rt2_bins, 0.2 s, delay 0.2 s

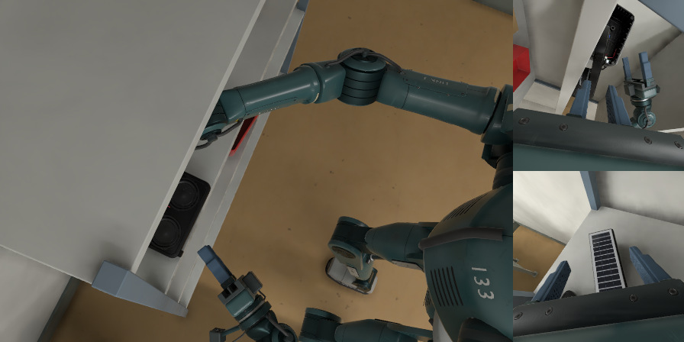R 689 68 1038, 62 48 -62, 61 -79 -1, 92. L 488 125 928, 87 -49 5, 7 22 97, 25. Camera 427 239 1805, 4 -33 -94, -93 -37 9

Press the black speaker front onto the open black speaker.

0 129 128 125 128 128 128 56 132 124 127 128 128 128 197
